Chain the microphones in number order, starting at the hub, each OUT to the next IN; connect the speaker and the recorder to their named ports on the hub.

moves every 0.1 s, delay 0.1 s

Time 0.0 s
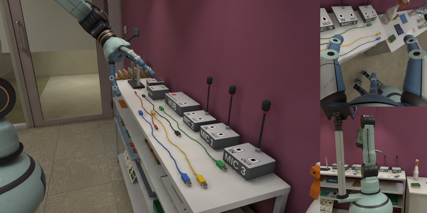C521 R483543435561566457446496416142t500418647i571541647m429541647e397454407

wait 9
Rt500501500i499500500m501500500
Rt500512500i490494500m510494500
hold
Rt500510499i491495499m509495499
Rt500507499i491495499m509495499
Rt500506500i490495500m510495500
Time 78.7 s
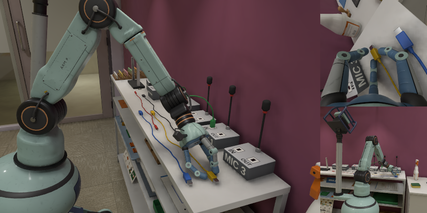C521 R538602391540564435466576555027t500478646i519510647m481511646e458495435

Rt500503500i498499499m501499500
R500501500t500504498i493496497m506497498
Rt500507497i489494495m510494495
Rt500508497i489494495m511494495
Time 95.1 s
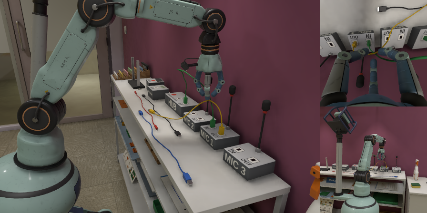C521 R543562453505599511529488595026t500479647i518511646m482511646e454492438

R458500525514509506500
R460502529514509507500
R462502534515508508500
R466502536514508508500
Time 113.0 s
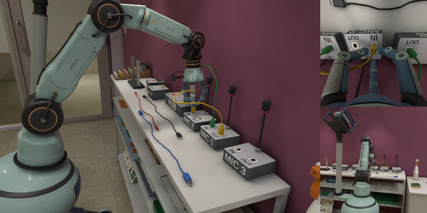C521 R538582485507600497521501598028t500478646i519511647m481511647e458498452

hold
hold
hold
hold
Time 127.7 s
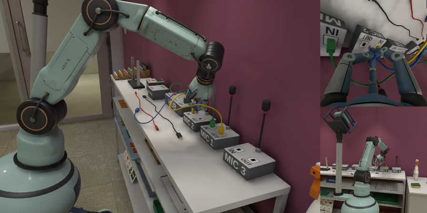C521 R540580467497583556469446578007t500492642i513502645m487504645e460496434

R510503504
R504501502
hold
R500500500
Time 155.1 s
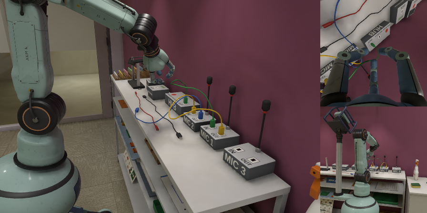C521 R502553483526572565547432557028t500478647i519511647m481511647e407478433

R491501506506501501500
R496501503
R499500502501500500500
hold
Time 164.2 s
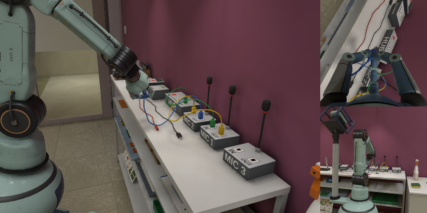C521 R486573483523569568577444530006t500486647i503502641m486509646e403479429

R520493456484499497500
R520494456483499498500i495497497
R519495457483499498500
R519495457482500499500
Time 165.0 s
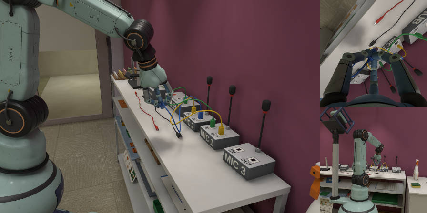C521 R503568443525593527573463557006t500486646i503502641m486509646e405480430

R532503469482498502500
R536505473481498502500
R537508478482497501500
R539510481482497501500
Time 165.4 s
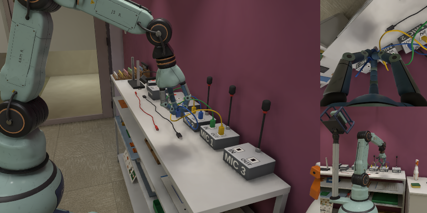C521 R517570429522598502573482566006t500486646i503502641m486509646e418483430

R540511483482497500500
R540512484482497500500
R540512485481497499500
R540512485481498498500
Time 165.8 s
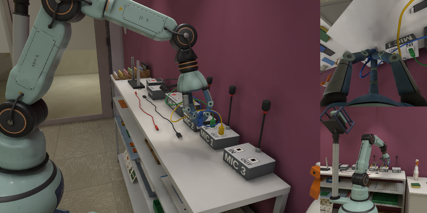C521 R534574420521595477570502572006t500486646i503502641m486509646e435490431

R538512486482498498500
R536512487483498498500
R532511490486498497500
R527510494489499497500t500514493m516489490
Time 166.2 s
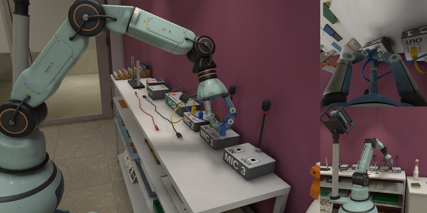C521 R550578412524586455568519571006t500486646i503502641m486509646e450500434

R523509497493499498500
R520507501496499498500
R516505503
R509503503500500500500
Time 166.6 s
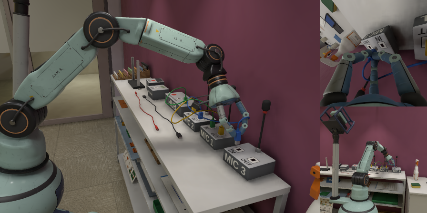C521 R559580411526581447568523569006t500487646i503502641m487510646e459508435

R504502502
hold
hold
hold
R501503501505499502500
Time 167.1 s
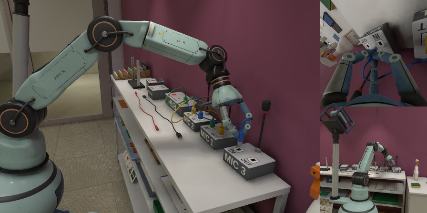C521 R561581412526581447568523569006t500487646i503502641m487510646e461511436

R503506501509499504500
R503506500507499504500
R501506500504500502500
R500504501
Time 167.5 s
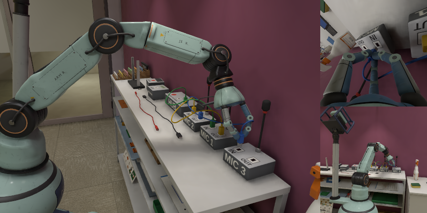C521 R562583412523586455566520572006t500487646i503502641m487510646e463512434

R500502500
hold
hold
hold
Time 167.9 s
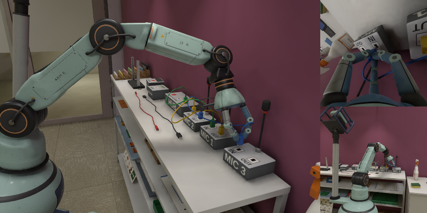C521 R562584412523587456566519572006t500487646i503502641m487510646e463513434

R499501499
R498503499
R498504499
R499504500
R500505500
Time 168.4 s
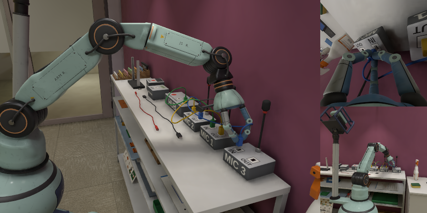C521 R561586412523587456566519572006t500487646i503502641m487510646e463512434

R500506500
R500508500
R500510499
hold
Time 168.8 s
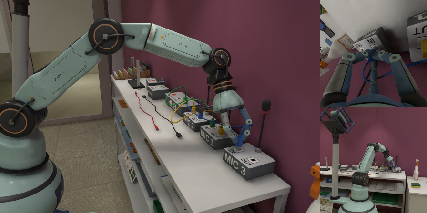C521 R561586412523587456566519572005t500487646i502502641m487510646e463512434

R500508499
hold
hold
hold
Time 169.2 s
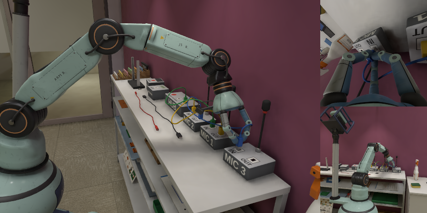C521 R561587412524587456566519572005t500488646i502502641m487511646e463513434

hold
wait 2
R501508499
hold
hold
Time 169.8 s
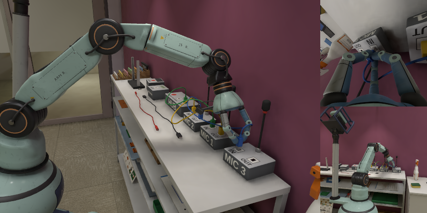C521 R562587412524587456566519572005t500488646i502502641m487511646e463513434

hold
R500509498
R500511498
R500513498
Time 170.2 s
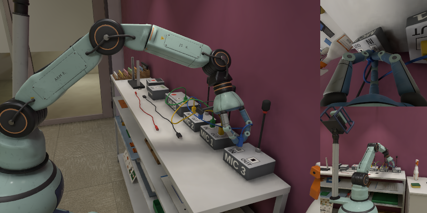C521 R562587412524587456566519572005t500488645i502502640m487512646e463513434

R500513498
R501509499501500501500
hold
hold
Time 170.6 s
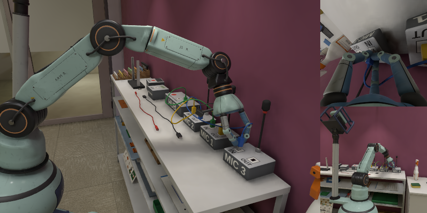C521 R562590413523587456566519572004t500489645i501501640m489513646e464514434

hold
R499504498
R499505498
R499505498
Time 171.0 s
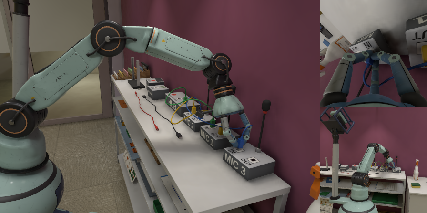C521 R562590412523587456566519572004t500489645i501501640m489513646e464514434

R499506498
R499507498
hold
R500507498
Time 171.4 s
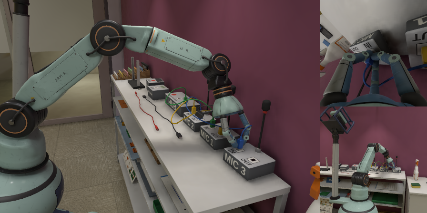C521 R561591412523587456566518573004t500489645i501501640m489513646e464514434

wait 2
R500505498t500509496i498498499m512487493
Rt500508496i500499500m511490494
R500504498t500503498i504501502m507492496
Rt500495500i512506505m499496499
Rt500490501i517509506m493497501
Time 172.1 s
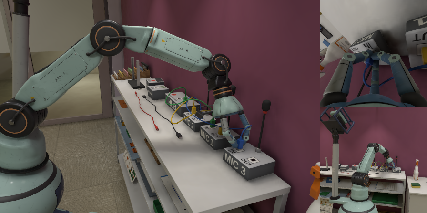C521 R561591412523587456566519573004t500489645i501502640m489514646e464514434

Rt500489502m492498501
Ri511506504m493499501
Rt500498500i512506504m495498500
Ri513507505m496498500
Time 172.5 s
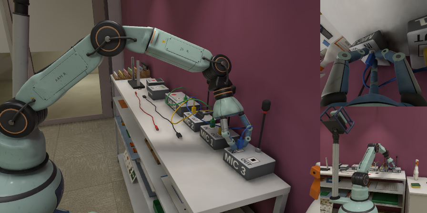C521 R562591412523587457566519572021t500478647i510507643m482512647e464514434

Ri515507505
Ri516508506m499498500
Ri517508506
Ri518509506
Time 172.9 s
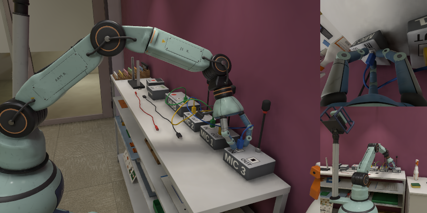C521 R561591412523587457566519573024t500478646i512508643m478511647e464514434

R500502500500499501500i519509506m501499499
R500500499502495503500i520510506m502499499
R501497498505491505500i521510506
R501496498508489507500i520509506m502499500
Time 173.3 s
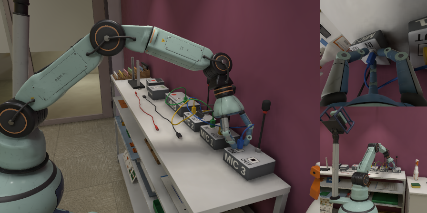C521 R562590412523589460562519576027t500478646i517510645m479511647e464514433

R502495497509488508500m502499500
R502494497508487507500m502499499
R502492497508487507500i494497499
R502491497508487507500i487494496
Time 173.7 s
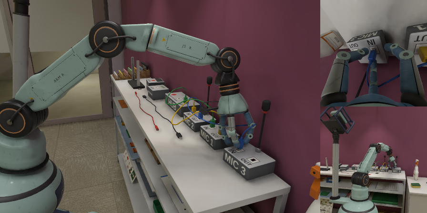C521 R562588411519595475545515588038t500478646i534518651m481511647e465514429

R503492496509487507500i486494496
R502492496508487508500
R502493497508488508500i496498499
R502494498507489506500
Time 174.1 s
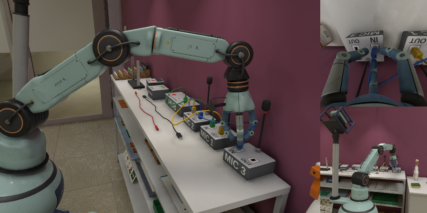C521 R563584410511599490525507596027t500478646i520512647m483510646e469520424

R502496497506491505500m498500501
R501497498504495503500m498501501
hold
hold
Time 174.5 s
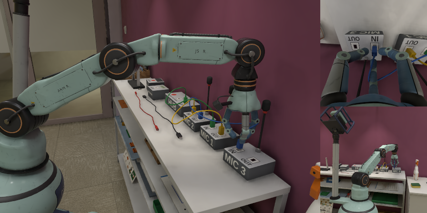C521 R563583409506600498515501599027t500478646i519511646m482510646e473528420

hold
Rm498501500
hold
Rt500504500i496498500m503498500
R502499501
R504498503t500504500i496498500m504498500
Rt500504500i496497500m504498500
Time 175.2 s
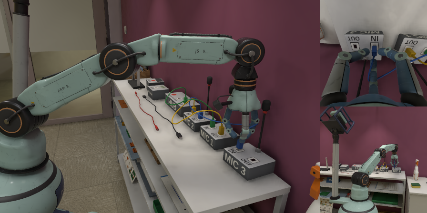C521 R563582409506600498515501599022t500481646i517510647m483509646e474529420

Rt500504500i496497500m504498500
Rt500504500i496497500m504498500
Rt500504500i496498500m504498500
Rt500504500i495498500m504498500
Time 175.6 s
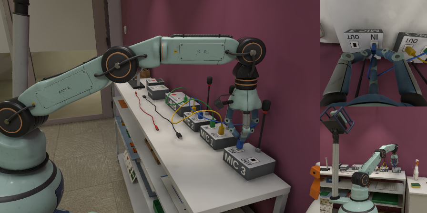C521 R564582410506600498515501599012t500486646i512507647m488507646e475530420

Rt500504500i495498500m504498500
R499500499t500504500i495497500m504498500
R497500499t500504500i497498499m504497500
R497505499t500505500i500499499m499500500
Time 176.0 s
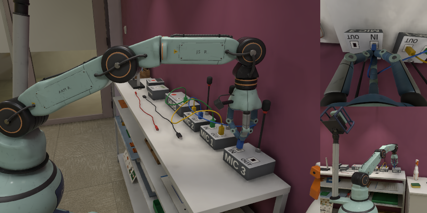C521 R564582410506600498515501599003t500490646i508505647m492505647e475530420

R499511499t500505498i492495496m506496496
R500515500t500512493i482489489m517490489
R501519500t500519487i475484481m526485480
R501520500t500522485i473484479m528484478
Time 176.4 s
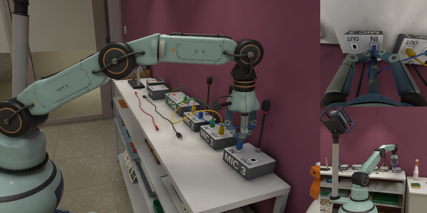C521 R563584410506600498515501599001t500491647i506504646m491504647e473528420

R502522499t500522486m528485479
R502523499i474485480
hold
hold
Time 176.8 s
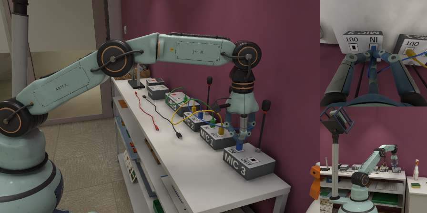C521 R563584410508600498515501599001t500491647i506503645m492503646e473526420

R502517499t500529480i467481470m535481469
R502512499t500529479i466481469m535481468
R502506499t500520486i476486480m526486479
R502501499t500502495i496498495m506498494
